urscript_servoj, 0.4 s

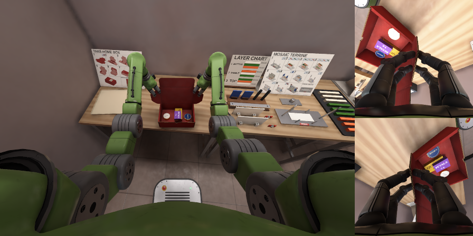R joints -1 45 2 75 72 -147 -77, 664 -135 206, 14 20 -97, -80 60 1, 0, tips 18 -10 146, 18 4 145, -18 7 146, -18 -6 146. L joints 0 28 43 43 60 -132 -87, 665 146 205, 15 -20 -97, 76 65 -1, 0, tips 19 10 147, 18 -3 145, -18 -9 147, -18 5 146. Torso joints 744. Base. Head 0 57. Camera 105 0 777, 54 0 -84, 0 -100 0
servoj([-0.0210, 0.7835, 0.0352, 1.3029, 1.2575, -2.5696, -1.3428]) # right
rq_move(255) # right
set_thumb([0.018, -0.010, 0.146]) # right
set_index([0.018, 0.004, 0.145]) # right
set_middle([-0.018, 0.007, 0.146]) # right
set_ring([-0.018, -0.006, 0.146]) # right
servoj([-0.0048, 0.4834, 0.7503, 0.7549, 1.0446, -2.3010, -1.5216]) # left
rq_move(255) # left
set_thumb([0.019, 0.010, 0.147]) # left
set_index([0.018, -0.003, 0.145]) # left
set_middle([-0.018, -0.009, 0.147]) # left
set_ring([-0.018, 0.005, 0.146]) # left
set_torso([0.744])
set_base([0.000, 0.000, 0.0000])
set_head([0.0014, 1.0017])

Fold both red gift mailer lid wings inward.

servoj([-0.0964, 0.6496, 0.1297, 1.4176, 1.1119, -2.5457, -0.8448]) # right
set_thumb([0.018, 0.004, 0.139]) # right
set_index([0.018, -0.011, 0.137]) # right
set_middle([-0.018, -0.012, 0.136]) # right
set_ring([-0.018, 0.010, 0.137]) # right
servoj([-0.0756, 0.3355, 0.8823, 0.8125, 0.8859, -2.2362, -1.0661]) # left
set_thumb([0.018, -0.004, 0.140]) # left
set_index([0.018, 0.012, 0.137]) # left
set_middle([-0.018, 0.013, 0.136]) # left
set_ring([-0.018, -0.014, 0.137]) # left
set_base([0.000, 0.000, 0.0001])
